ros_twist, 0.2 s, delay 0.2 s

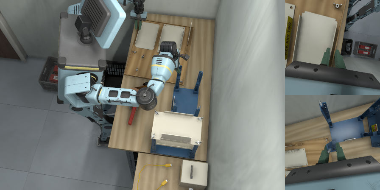R 554 -96 267, 33 -8 -94, -23 -97 0, 22. L 346 402 71, -10 -33 -94, -95 30 -1, 17. Base. Camera 298 -1035 1778, 2 46 -89, 100 -8 -2

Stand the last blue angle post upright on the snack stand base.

right_twist: {linear: {x: 0.001, y: 0.002, z: -0.015}, angular: {x: 0.00, y: 0.00, z: 0.00}}
right_gripper: {position: 0.000}
left_twist: {linear: {x: 0.000, y: 0.000, z: 0.000}, angular: {x: 0.00, y: 0.00, z: 0.00}}
left_gripper: {position: 0.017}
cmd_vel: {linear: {x: 0.000, y: 0.000}, angular: {z: 0.00}}
